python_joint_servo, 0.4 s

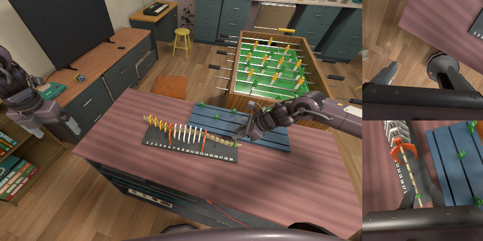R joints 73 80 -89 106 -48 9 -120, 486 -294 133, 29 44 -85, 83 -55 0, 32. L joints 135 58 -136 100 -80 21 124, 471 366 266, 0 0 -100, 0 -100 0, 110. Torso joints 832. Base. Head -7 50. Camera 132 -9 679, 64 -7 -77, -11 -99 0
right.servo_j([1.271, 1.390, -1.551, 1.851, -0.844, 0.161, -2.102])
right.gripper.move(0.032)
left.servo_j([2.363, 1.014, -2.381, 1.743, -1.403, 0.362, 2.168])
left.gripper.move(0.110)
torso.move(0.832)
base.move(0.000, 0.000, 0.000)
head.move(-0.114, 0.869)

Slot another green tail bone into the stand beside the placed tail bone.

right.servo_j([1.243, 1.336, -1.525, 1.873, -0.780, -0.043, -1.798])
